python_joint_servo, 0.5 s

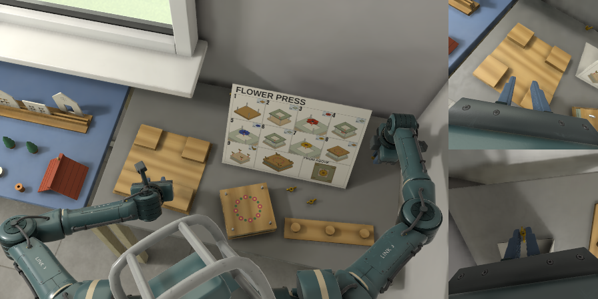R joints 79 55 -96 49 96 -74 -88, 524 -523 79, 0 1 -100, -99 15 0, 12. L joints 66 44 -92 122 27 -80 -93, 470 149 106, 62 2 -78, 4 -100 0, 32. Torso joints 391. Base. Camera -33 -28 1358, 43 -2 -90, -5 -100 0
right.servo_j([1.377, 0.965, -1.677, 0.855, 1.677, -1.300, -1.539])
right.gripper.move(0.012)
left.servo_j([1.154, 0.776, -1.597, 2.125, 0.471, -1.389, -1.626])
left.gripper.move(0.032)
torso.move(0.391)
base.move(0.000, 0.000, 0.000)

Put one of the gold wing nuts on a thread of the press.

right.servo_j([1.575, 0.973, -1.618, 0.851, 1.623, -1.545, -1.551])
right.gripper.move(0.009)
left.servo_j([1.152, 0.776, -1.598, 2.124, 0.468, -1.387, -1.625])
